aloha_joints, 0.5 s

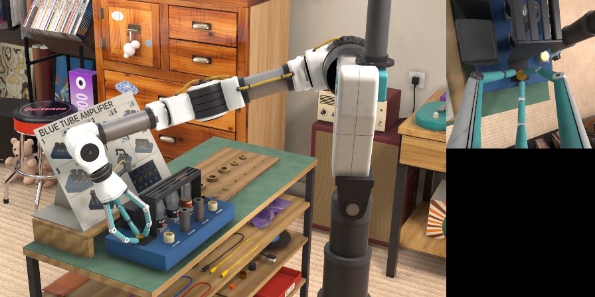R joints 72 -2 -80 32 -105 105 92, 551 9 76, -38 -19 -91, -52 85 4, 21, tips 0 -19 198, 15 5 199, -12 11 197. Torso joints 488. Base. Camera 117 1662 992, 12 -92 -37, -99 -13 1
[1.262, -0.030, -1.397, 0.567, -1.840, 1.839, 1.612, 0.12, 0.000, -0.019, 0.198, 0.015, 0.005, 0.199, -0.012, 0.011, 0.197, 0.488, 0.000, 0.000, 0.000]

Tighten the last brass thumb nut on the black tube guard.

[1.286, -0.018, -1.519, 0.840, -1.976, 1.833, 0.693, 0.14, 0.000, -0.020, 0.197, 0.018, 0.006, 0.199, -0.013, 0.012, 0.197, 0.488, 0.000, 0.000, 0.000]
